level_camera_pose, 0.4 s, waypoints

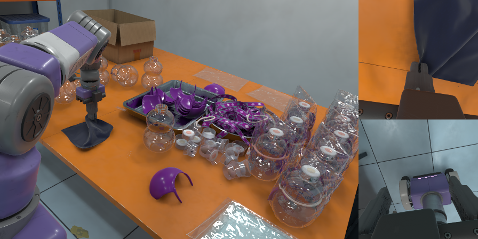R 53 356 -95, 0 100 0, -62 0 -78, 94. L -276 536 883, 0 100 0, -61 0 -80, 2. Camera 1290, 6 50 86, 99 -12 0
R513589226500600500438500422094 L431634471500600500439500420002

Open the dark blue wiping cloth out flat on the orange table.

L433635471500600500435500424000
